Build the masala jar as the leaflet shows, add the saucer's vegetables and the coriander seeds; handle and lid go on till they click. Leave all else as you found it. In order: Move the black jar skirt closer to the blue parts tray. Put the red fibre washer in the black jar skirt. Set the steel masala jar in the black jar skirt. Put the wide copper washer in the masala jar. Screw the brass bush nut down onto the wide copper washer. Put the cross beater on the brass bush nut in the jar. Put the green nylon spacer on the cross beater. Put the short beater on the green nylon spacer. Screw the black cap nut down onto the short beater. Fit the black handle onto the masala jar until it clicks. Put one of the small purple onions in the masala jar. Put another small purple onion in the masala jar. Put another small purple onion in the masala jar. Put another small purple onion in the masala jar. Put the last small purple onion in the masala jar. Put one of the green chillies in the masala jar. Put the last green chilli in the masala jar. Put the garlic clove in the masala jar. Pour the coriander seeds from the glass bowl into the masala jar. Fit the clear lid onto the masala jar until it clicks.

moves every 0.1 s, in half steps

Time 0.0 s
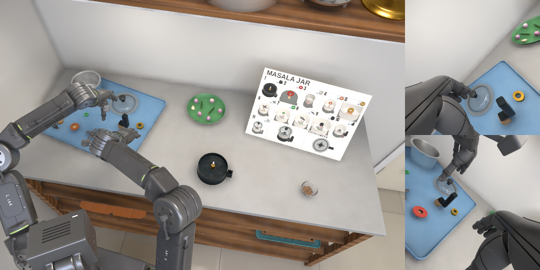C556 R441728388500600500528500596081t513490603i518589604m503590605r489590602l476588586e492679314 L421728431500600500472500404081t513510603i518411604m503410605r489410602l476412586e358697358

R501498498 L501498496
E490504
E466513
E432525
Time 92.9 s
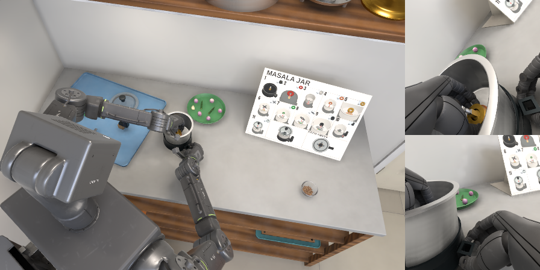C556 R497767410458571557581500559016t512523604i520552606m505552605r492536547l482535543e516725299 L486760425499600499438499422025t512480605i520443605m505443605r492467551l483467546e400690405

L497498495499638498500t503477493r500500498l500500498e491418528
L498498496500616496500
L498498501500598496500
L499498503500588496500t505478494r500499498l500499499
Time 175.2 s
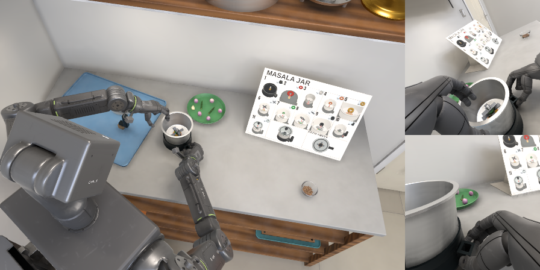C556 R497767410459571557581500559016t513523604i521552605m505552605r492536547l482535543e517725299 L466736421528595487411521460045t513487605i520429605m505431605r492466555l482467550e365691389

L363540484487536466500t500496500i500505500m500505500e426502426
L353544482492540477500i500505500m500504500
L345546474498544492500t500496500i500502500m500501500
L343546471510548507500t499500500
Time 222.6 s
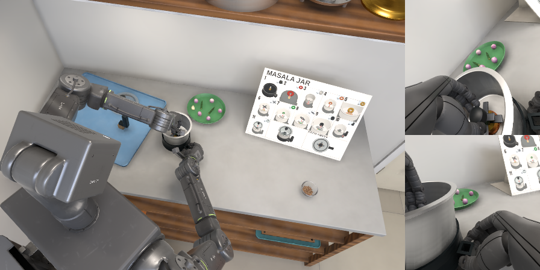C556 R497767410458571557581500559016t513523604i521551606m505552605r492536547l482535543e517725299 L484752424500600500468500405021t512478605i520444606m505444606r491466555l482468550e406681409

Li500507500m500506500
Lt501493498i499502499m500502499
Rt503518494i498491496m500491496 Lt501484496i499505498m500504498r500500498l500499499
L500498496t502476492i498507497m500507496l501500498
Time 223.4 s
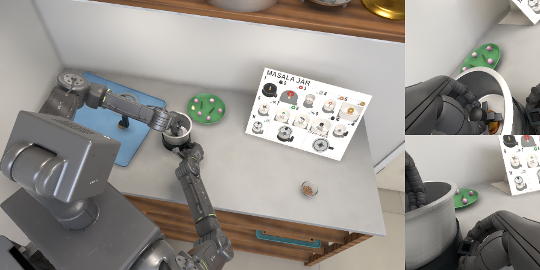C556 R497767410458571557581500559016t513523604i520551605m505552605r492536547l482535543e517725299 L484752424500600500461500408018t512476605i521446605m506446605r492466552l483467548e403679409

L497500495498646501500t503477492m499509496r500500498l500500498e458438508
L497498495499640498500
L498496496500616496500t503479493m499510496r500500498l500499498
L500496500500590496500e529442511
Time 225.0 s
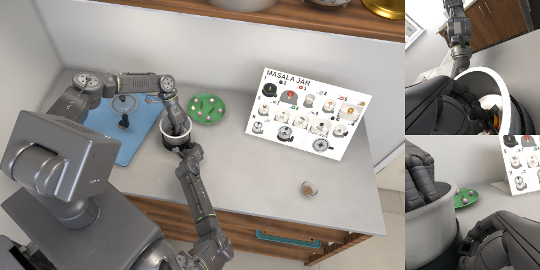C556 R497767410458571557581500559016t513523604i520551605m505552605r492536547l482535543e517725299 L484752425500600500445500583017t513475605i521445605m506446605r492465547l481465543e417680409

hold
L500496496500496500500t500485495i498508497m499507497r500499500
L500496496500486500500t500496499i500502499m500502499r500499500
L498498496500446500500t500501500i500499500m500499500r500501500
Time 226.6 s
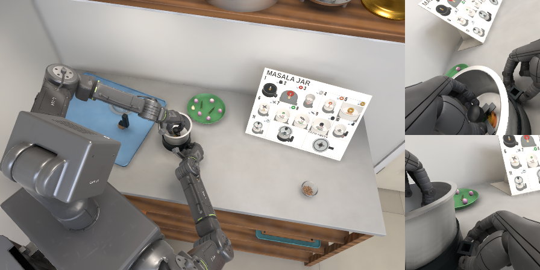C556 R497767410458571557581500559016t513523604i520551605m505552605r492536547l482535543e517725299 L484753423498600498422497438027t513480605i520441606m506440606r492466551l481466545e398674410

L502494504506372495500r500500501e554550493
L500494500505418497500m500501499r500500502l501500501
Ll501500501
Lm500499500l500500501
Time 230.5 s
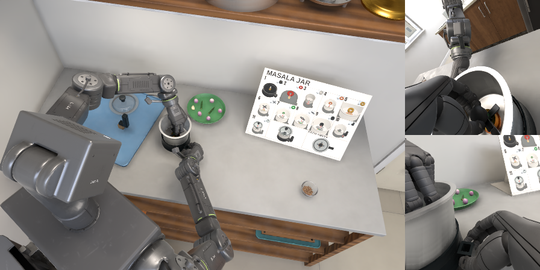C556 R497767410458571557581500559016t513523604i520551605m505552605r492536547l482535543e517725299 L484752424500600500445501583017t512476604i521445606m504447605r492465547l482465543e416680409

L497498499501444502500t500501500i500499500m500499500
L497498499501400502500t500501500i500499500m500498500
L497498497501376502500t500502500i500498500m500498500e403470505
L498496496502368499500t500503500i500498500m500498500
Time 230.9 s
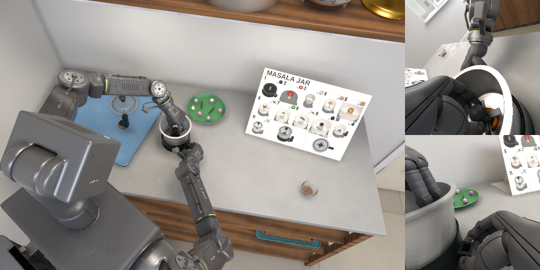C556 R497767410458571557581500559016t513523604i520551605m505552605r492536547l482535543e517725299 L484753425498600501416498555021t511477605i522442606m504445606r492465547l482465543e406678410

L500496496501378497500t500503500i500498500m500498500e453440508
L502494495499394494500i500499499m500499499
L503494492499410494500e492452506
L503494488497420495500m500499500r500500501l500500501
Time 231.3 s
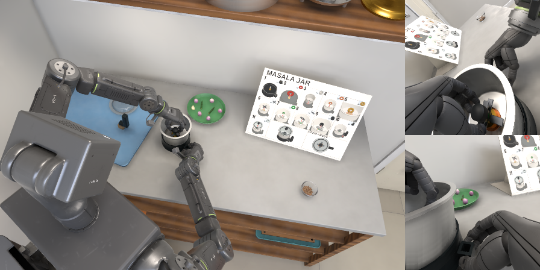C556 R497767410458571557581500559016t513523604i520551605m505552605r492536547l482535543e517725299 L483753425498600500400498491026t511480605i522440605m504443605r492465547l482465543e400669411

L503496488498416496500t501500500i499501500r500500503l500500502
L504496494501392497500m501499500r500501503l500501503
L503496501503366497500i498501500r500501505l501502505e503568488
L503492505505348496500i499501500r500501504
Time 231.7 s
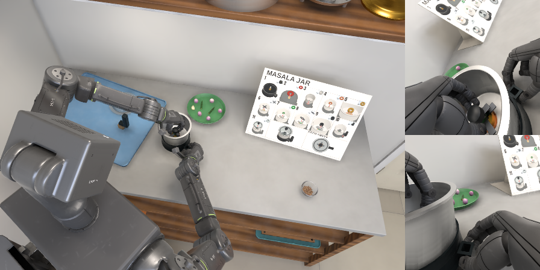C556 R497767410458571557581500559016t513523604i520551605m505552605r492536547l482535543e517725299 L483753423498600498422497437026t512480605i520441605m505441605r492466551l482467547e397674409

L503492505506354495500m500501500r500501504
L503492501507396497500r500500502
Lr500500502l500500501
L501498497503476501500t501499500l500500501
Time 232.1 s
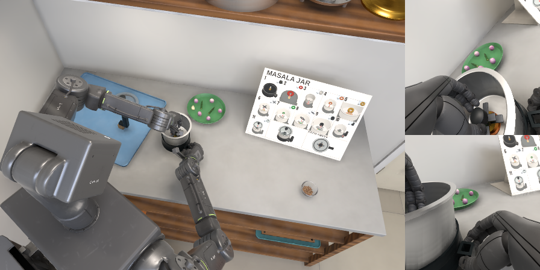C556 R497767410458571557581500559016t513523604i520551605m505552605r492536547l482535543e517725299 L484752424501600500466500406026t512481605i520442605m505442605r492466554l482467549e404682408

hold
hold
Lt501498500
Lt501499500i500503500m500504500l500500501
Li500504500m500505500
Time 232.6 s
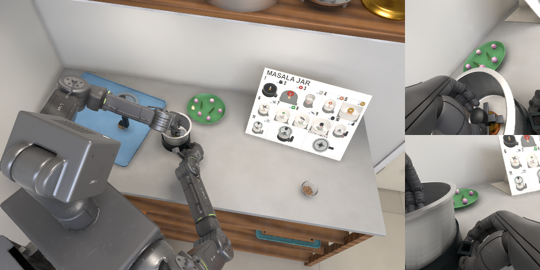C556 R497767410458571557581500559016t513523604i520551605m505552605r492536547l482535543e517725299 L484752424500600500468500405025t512480605i520442605m505443605r492466555l482467550e405682408

Li500504500m500505500
Lt500499500i500504500m500505500
Li500504500m500505500
Li500505500m500500499
Lt501495499i500501500m500502499
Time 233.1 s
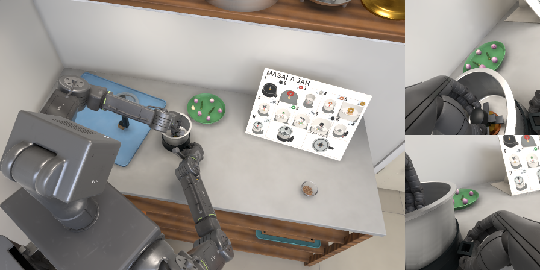C556 R497767410458571557581500559016t513523604i520551605m505552605r492536547l482535543e517725299 L484752424500600500468500405021t512481605i520448606m505448605r492466555l482467550e405682408

Lt501487497i499504499m500505498r500500499l500500499
Lt502482495i498506497m500508497r500500497l501500498
hold
Rt504519494m500490495 L501498497500514500500i499507498m499508497l501500498e493488503
L501498497500560500500t502484496r500500498l501500498
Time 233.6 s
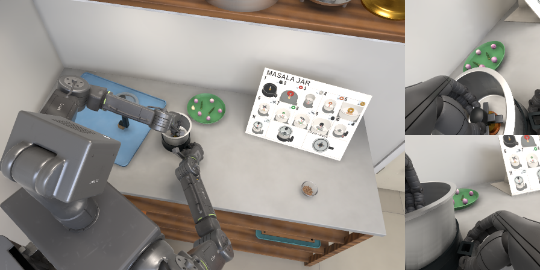C556 R497767410458571557581500559016t513523604i520551605m505552605r492536547l482535543e517725299 L484752424500600500467500405018t512479604i520448605m506448605r492466553l483467548e404682408

L501498497500606500500r500500498
L498498496500638500500t501483496i499508498m500508497r500500498l500500498e451446507
L497498495499646498500t501481495i498509497m500509497r500500498l500500498
L498498496498626496500t501480494i498511496m500510496r500500498
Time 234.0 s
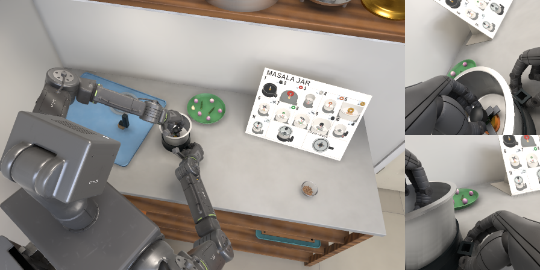C556 R497767410458571557581500559016t513523604i520551605m506552605r492536547l482535543e517725299 L484753424498600499417498444017t513477604i520447606m504448606r492466550l483467546e398674410

L499498498500602496500t501480493i498513495m500512494r500500498l500500498
L499496503502582495500r500499498e526468508
L499496503503572497500t503481494i498512496l500499499
L499498503502578499500
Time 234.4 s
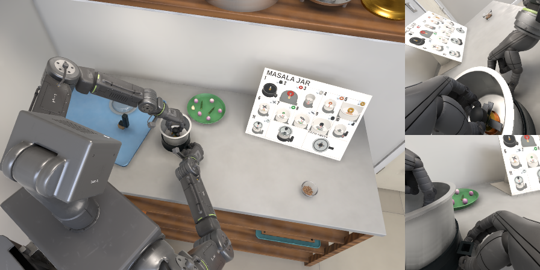C556 R497767410458571557581500559016t513523604i520551605m506552605r492536547l482535543e517725299 L484752424499600500400499493017t513477604i521447605m504448605r492466548l482467544e400667411

L500498500500598500500
L499498498499618498500
L500498496497638497500t499480493m500511495r499499499l500499499
L500498496496642495500
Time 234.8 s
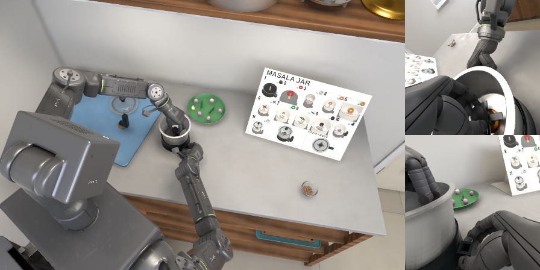C556 R497767410458571557581500559016t513523604i520551605m506552605r492536547l482535543e516724299 L484752425498600501408497540017t515477605i521446606m504449605r492465548l482466544e405677410

L500498496496610495500
Lt498481493i497514495r500499499
hold
hold
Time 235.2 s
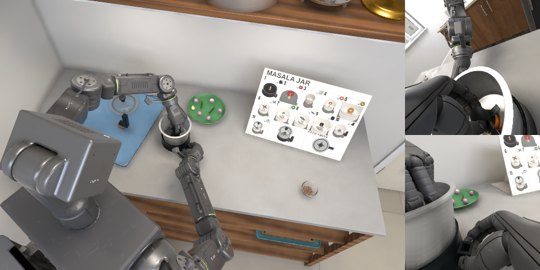C556 R497767410458571557581500559016t513523604i520551605m506552605r492536547l482535543e516724299 L484752424501600500444501583017t514477604i520446606m505448605r491464547l482465543e415681409

L498496496501504502500
hold
Rt504519494i498492498
Lt499485496i498510497m500508497
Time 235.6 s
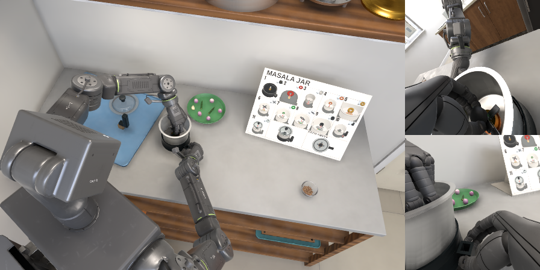C556 R497767410458571557581500559016t514523604i520551605m506552605r492536547l482535543e516724299 L484752424500600500445500584017t513477604i520447605m505448605r491464547l482465543e416681409

L498498496500496500500t500495499i499503499m500503499
L498498496500484500500t500501500i500499500m500499500e492490506
L498498496501444502500t500501500i500499500m500499500
L499498498501400502500t500502500i500498500m500498500
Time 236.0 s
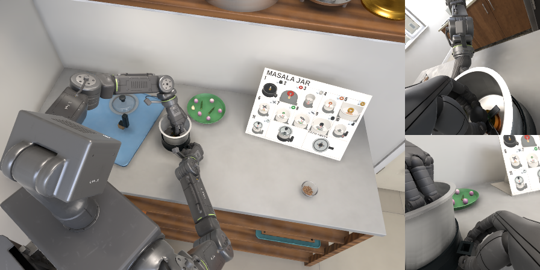C556 R497767410458571557581500559016t514523604i520551606m506552605r492536547l482535543e517725299 L484752424500600500442500581020t513479604i520445606m505447606r491464547l482465543e414679409

L498496496500376500500t500502500i500498500m500498500
L497496495499370498500t500503500i500498500e421456505
L499496494500378496500t500501500m500499499
L501496493500394496500
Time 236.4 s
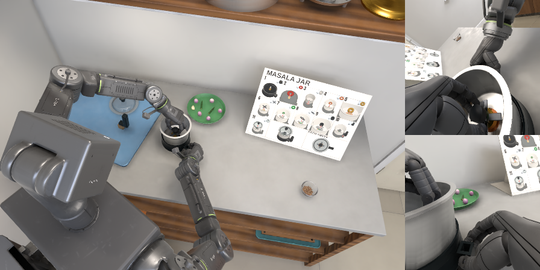C556 R497767410458571557581500559016t514523604i520551606m506552605r492536547l482535543e517725299 L484753425497600501403497522026t513481604i520442606m505444606r491464547l482465543e401673410

L502494490499412494500t500499500i500500499e492448506
L501494488497422495500
L501496488498420496500
L501496493499396498500
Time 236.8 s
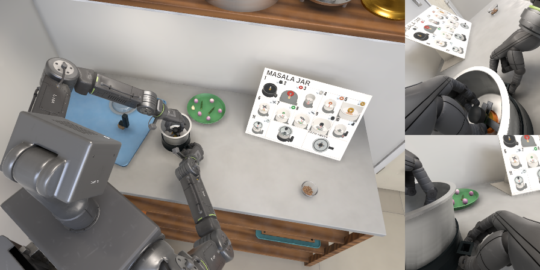C556 R497767410458571557581500559016t513523604i520551606m506552605r492536547l482535543e517725299 L483753423499600499403498476025t513480604i520442605m505443605r491464547l482465543e399668411

L502496499502370499500m500502500
L502494504505348497500e533568489
L502494504507350497500m500504500
L501494502507390497500m500504499
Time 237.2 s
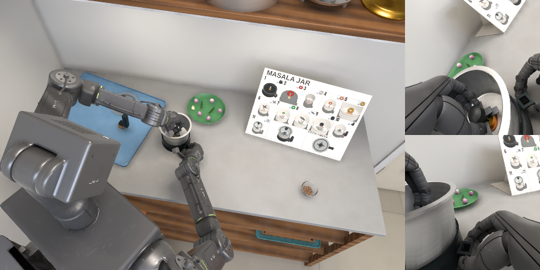C556 R497767410458571557581500559016t513523604i520551606m506552605r492536547l482535543e517725299 L484753424499600498443498418025t513480604i520442605m505443606r491464547l482465543e401679409

hold
Lm500503499
L498498496m500501500
Lm500499500
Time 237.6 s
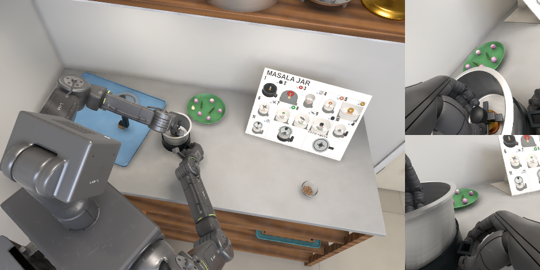C556 R497767410458571557581500559016t513523604i520551606m506552605r492536547l482535543e517725299 L484752424500600500467500406024t513480604i520442605m505445605r491464547l482465543e404682408

L500498496500498500500
hold
hold
Lt500497500i499502500m501503500r500502509l501502507
Lt500495500i499504500m501505500
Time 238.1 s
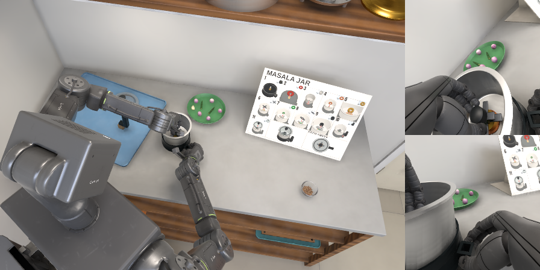C556 R497767410458571557581500559016t513523604i520551606m506552605r492536547l482535543e517725299 L484752424500600500468500405025t513480604i520442605m505444605r491464547l482465543e405682408

Lt500495500m501502500
Lt500498500i500504500m500499499l500500502
Lt500495498i500501499m500504498
Lt501487496i499505498m499508497r500500498l500500498
L501498497500512500500t501485495i499506498m499509497
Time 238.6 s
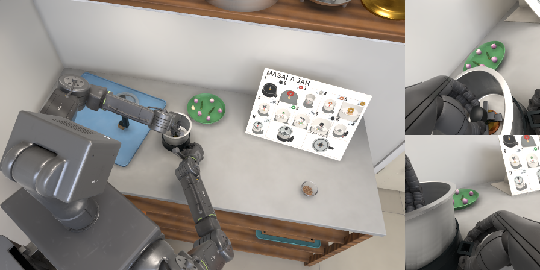C556 R497767410458571557581500559016t513523604i520551606m506552605r492536547l482535543e517725299 L484752424500600500468500405020t513477604i520444605m506445605r492466555l482467550e405682408

L501498497500554500500t501486496
L501498497500602500500r500500498l501500498e452462505
L498498496498636501500r500500498
L497498495498648501500t501484495i499507498m500508497r500500498l501500498
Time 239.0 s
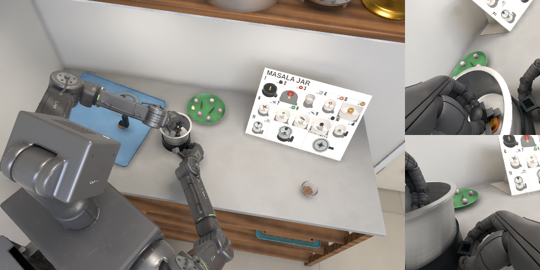C556 R497767410458571557581500559016t513523604i520551606m506552605r492536547l482535543e517725299 L484753424499600499440499420018t513476604i520444605m504446605r492466553l482467547e399677409

L500498496499630498500t501482494i499509497m500510496r500500498l500500498e500424513
L500498496500604496500i499510497r500500498
L500496500502582495500m501512496r500500498l500500498e524458509
L501496502503572497500i499509498r500500498l500499498
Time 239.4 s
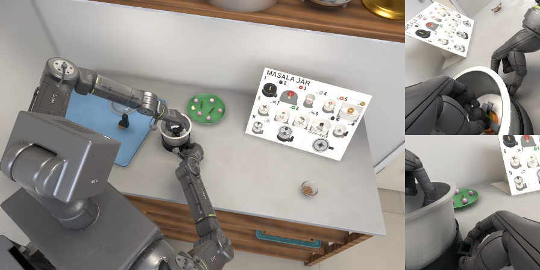C556 R497767410458571557581500559016t513523604i520551606m506552605r492536547l482535543e517725299 L484753423498600499402498482018t512475604i520445604m504445605r492466550l482467545e400667411

L501496502501578497500e498556492
L500496500499600498500
L499498498497620499500t500481494m499510496r500499499l500499499
L500498496497640497500
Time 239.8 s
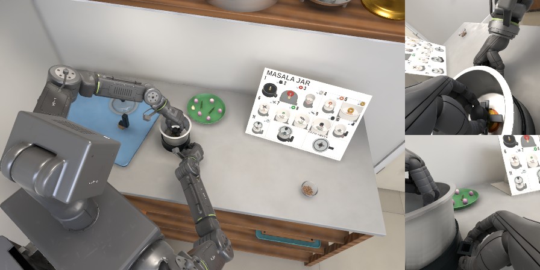C556 R497767410458571557581500559016t513523604i520551606m506552605r492536547l482535543e517725299 L484752424498600501405497531018t515475604i520444605m505446605r492466548l482466543e401675410

L501498493496644495500e609540492
L501496493496610495500
L501496493498566496500t498482494i499510497r500499499l500499500
hold
